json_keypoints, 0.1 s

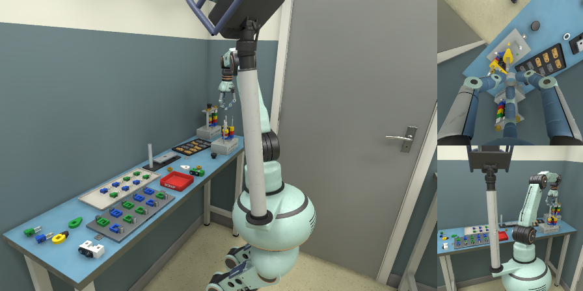R 328 -435 275, 0 1 -100, 95 31 1, 20, tips 0 -16 146, 16 10 146, -16 10 146. Base. Camera -291 897 597, 41 -84 -36, -89 -45 3
{"arm": {"points": [327.2, -435.9, 394.9, 308.4, -441.1, 274.8, 346.7, -428.5, 275.0], "thumb": [0.0, -16.2, 146.1], "index": [16.5, 9.8, 145.8], "middle": [-16.3, 9.9, 146.3]}, "base": [0.0, 0.0, 0.000]}

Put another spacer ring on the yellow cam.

{"arm": {"points": [327.6, -436.9, 382.9, 315.2, -441.1, 262.9, 339.5, -433.3, 262.8], "thumb": [0.0, -1.0, 138.3], "index": [-3.1, -1.9, 134.9], "middle": [3.7, -2.6, 134.1]}, "base": [0.0, -0.2, 0.000]}
